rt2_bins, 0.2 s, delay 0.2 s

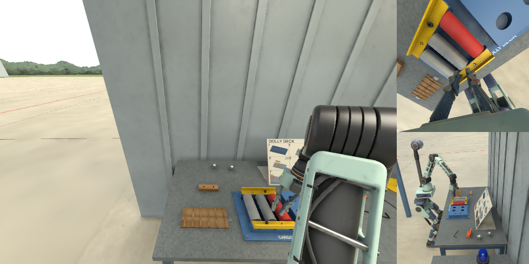R 407 -220 116, -6 24 -97, -54 -82 -17, 20. Base. Camera 12 135 664, 91 0 -41, 0 -100 0

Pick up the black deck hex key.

0 128 128 128 128 128 128 219 128 128 128
